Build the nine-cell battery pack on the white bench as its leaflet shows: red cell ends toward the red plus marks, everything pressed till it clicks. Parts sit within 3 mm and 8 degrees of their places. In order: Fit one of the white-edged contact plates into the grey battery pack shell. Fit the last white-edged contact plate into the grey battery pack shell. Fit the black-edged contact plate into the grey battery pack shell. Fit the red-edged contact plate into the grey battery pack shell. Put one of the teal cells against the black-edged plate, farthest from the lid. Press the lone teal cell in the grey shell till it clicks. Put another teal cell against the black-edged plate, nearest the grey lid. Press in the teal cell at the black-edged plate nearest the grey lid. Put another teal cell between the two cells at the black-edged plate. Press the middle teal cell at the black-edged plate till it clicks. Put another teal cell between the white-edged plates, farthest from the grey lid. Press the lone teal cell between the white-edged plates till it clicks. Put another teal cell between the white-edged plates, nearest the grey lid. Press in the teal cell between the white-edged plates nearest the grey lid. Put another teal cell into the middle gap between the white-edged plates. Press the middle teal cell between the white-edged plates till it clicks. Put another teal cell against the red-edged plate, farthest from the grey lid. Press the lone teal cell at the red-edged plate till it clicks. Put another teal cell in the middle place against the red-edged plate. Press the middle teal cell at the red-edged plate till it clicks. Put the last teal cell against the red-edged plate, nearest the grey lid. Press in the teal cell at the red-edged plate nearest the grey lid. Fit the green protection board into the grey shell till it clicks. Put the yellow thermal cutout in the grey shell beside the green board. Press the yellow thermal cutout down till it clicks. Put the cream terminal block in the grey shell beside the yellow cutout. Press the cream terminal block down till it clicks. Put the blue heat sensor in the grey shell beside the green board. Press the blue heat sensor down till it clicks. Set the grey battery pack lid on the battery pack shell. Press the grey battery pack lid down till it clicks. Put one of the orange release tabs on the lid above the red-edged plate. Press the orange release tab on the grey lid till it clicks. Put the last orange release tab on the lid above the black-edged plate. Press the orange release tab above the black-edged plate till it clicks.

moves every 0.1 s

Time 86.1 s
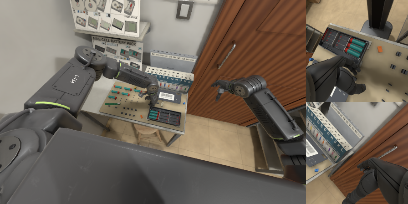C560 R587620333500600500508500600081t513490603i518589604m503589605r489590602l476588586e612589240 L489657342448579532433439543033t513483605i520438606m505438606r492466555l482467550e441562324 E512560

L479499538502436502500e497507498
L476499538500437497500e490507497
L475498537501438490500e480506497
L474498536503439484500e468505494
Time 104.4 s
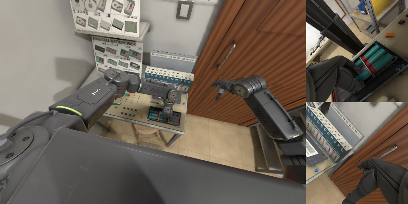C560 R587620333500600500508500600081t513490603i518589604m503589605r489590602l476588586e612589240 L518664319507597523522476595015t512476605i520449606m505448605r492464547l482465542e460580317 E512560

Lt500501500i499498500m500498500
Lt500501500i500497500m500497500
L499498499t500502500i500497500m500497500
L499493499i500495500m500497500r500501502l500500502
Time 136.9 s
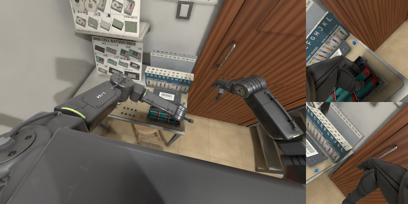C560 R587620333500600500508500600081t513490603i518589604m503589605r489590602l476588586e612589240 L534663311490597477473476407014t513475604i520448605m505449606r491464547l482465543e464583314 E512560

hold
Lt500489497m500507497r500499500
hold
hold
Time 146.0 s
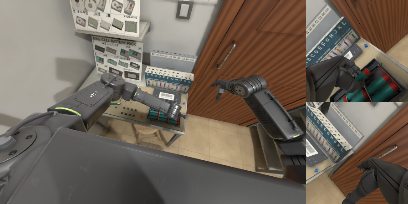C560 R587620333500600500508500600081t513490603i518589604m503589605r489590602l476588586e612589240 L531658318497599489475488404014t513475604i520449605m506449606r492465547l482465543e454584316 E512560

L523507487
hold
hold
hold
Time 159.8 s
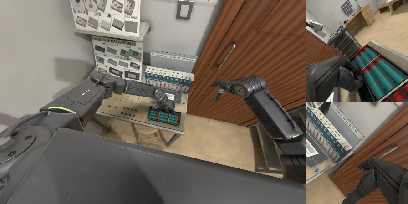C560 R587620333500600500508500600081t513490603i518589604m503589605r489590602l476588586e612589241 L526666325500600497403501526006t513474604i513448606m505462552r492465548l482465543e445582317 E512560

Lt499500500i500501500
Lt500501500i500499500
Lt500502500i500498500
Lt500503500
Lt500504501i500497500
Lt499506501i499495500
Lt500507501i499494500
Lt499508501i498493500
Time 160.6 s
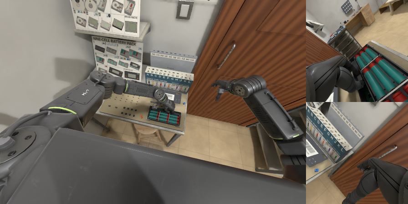C560 R587620333500600500508500600081t513490603i518589604m503589605r489590602l476588586e612589241 L526666325500600497403501526007t513475604i513447604m505462552r492465548l482465543e445582317 E512560

hold
L498502499t499509501i499492501
L498499499t499510501
L499498499i499492502
Lt499509502i498492502
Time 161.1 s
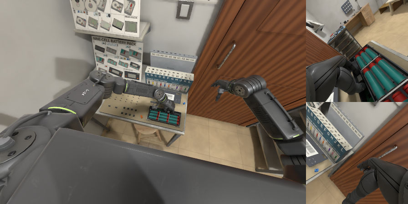C560 R587620333500600500508500600081t513490603i518589604m503589605r489590602l476588586e612589240 L526666325500600497403501526018t513482604i512440606m505462552r492465548l482465543e445582317 E512560

Li500500501
Lt500503501i501504500
Lt500501500i501505499
Lt500499499
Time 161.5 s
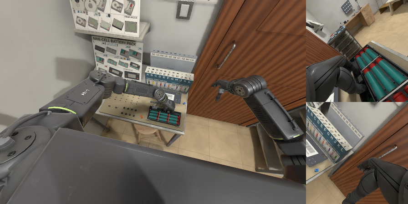C560 R587620333500600500508500600081t513490603i518589604m503589605r489590602l476588586e612589240 L526666325500600497403501526019t512484605i513443606m505462552r492465548l482465543e444582317 E512560

Lt500498499
L498494499t500503499i500494500m500501504r500502502l500500501
L498485499i500493500m500502506r500501505l501502505
L490477507500493502500t500501500m500501507l500501503e491475510
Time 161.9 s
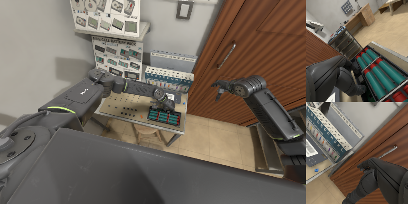C560 R587620333500600500508500600081t513490603i518589604m503589605r489590602l476588586e612589240 L526663325500600497403501525022t512486604i513438605m505464557r492466551l482467546e444581317 E512560

L476474520501482506500i500498500m500500505r500500503e486458515
L459477536501469511500t500498500m500499504r500500502l501501502
L445485548500459514500e480453512
L436492556499452514500r500500502l501501502e472471504
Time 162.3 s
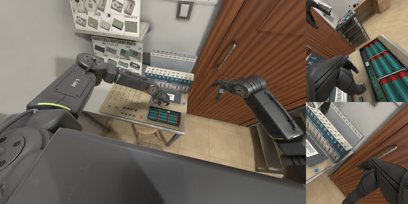C560 R587620333500600500508500600081t513490603i518589604m503589605r489590602l476588586e612589240 L514657336490599496401490494022t512484604i513437605m505463562r492466554l483468548e439567322 E512560

L431496560498448512500m500500501r500500502e465489497
L428498561499447508500l500500501
L426499562500446504500
L425500562503446500500
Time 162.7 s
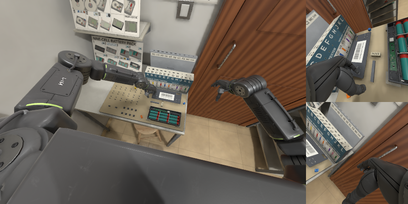C560 R587619333500600500508500600081t513490603i518589604m503589605r489590602l476588586e612589240 L493656355487598487420482442021t512484604i513437605m505463562r492466555l482468549e428564321 E512560

L425500562507446497500l500499501
L427500559510447495500
L430500555513450495500e474517484
L441503546513458496500e483519486
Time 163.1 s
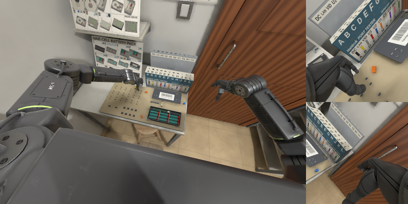C560 R587620333500600500508500600081t513490603i518589604m503589605r489590602l476588586e613589240 L472657374498600492463492408021t512484604i513437605m505463562r492466555l482467550e417568316 E512560

L457508533511470498500e494518491
L473510520508481499500e500516495
L486508509
L494505503
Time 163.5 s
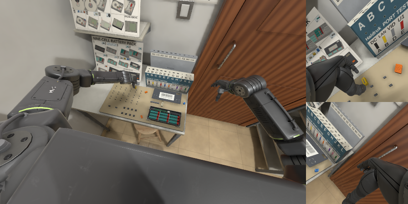C560 R587620333500600500508500600081t513490603i518589604m503589605r489590602l476588586e612589240 L463659381500600499483499402021t512484604i513437605m505463562r492466555l482467550e415572314 E512560

hold
hold
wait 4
L501499499
hold
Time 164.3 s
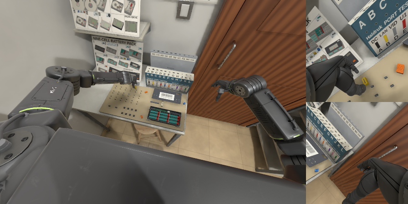C560 R587619333500600500508500600081t513490603i518589604m503589605r489590602l476588586e612589240 L463660381500600500483500401021t512484604i513437605m505463562r492466555l482467550e415573314 E512560

hold
hold
hold
L499509498t500495500i500505500
L499518498
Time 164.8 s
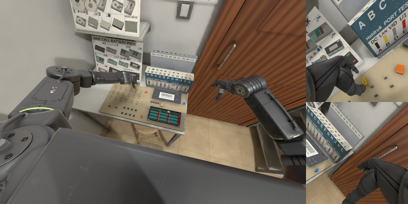C560 R587619333500600500508500600081t513490603i518589604m503589605r489590602l476588586e613589240 L463660381500600500483500401020t512483604i513438606m505463562r492466555l482467550e415573314 E512560

L499521498i500506500
L500516499t500496500i500506500
L500509499t500496500i500506500
L500504499t500496500i500506500
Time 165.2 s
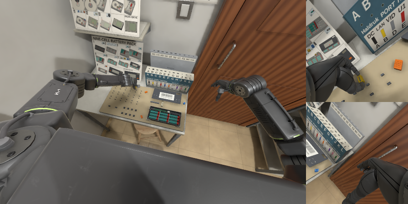C560 R587619333500600500508500600081t513490603i518589604m503589605r489590602l476588586e612589240 L463666381500600500483500401011t513478604i513446606m505463562r492466555l482467550e418576313 E512560

Lt500496500i501506500
Lt500498500i500504499
Lt500493498i501508497m500500498r500500498l500500498
Lt501491497i502509496m500500497
L500499499t501490497i502511497r500500497
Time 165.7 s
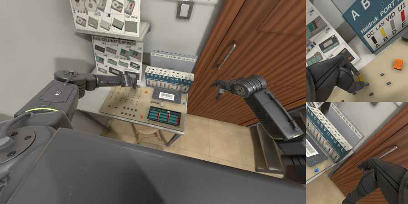C560 R587620333500600500508500600081t513490603i518589604m503589605r489590602l476588586e612589240 L463666381500600500483500401008t513476604i513448605m505463561r492466554l482467549e418577313 E512560

L500496499m500500497l501500498
L500487498r500500498
L504478495500502500500m500500497r500500498l501500498
L519473484498513501500
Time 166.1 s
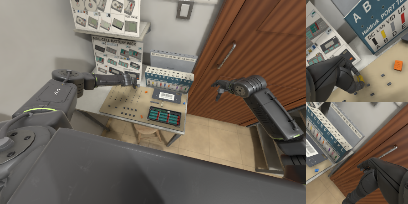C560 R587619333500600500508500600081t513490603i518589604m503589605r489590602l476588586e612589240 L463663381500600500483500401008t513476604i513448606m506463558r492466551l483467547e417575313 E512560

L538474469496525501500m500500497r500500498l500500498e496474507
L556482454494537502500
L568490444493545503500m500500498r500500498l500500498
L575495439492550505500
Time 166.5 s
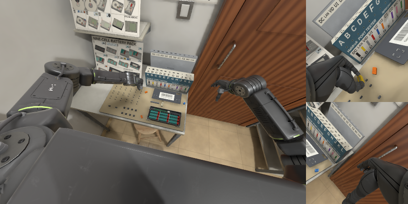C560 R587620333500600500508500600081t513490603i518589604m503589605r489590602l476588586e613589240 L478657370497600496453495412008t513476604i513448606m506463555r492466549l482467545e417569316 E512560

L578498436492552506500m500499498r500499498l500499499
L579499435493553507500e554484520
L579499434494553507500
L579499434496553508500
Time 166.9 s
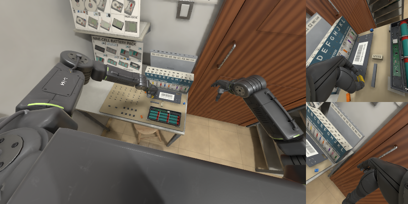C560 R587620333500600500508500600081t513490603i518589604m503589605r489590602l476588586e612589240 L498657353488599493418486444008t513476604i513448606m506462553r492466548l482466544e431564322 E512560

L579499434497553508500
L576499436498551508500r499499499l500499499e568514499
L570500440499547507500e560526492
L554503452499536505500e548529489
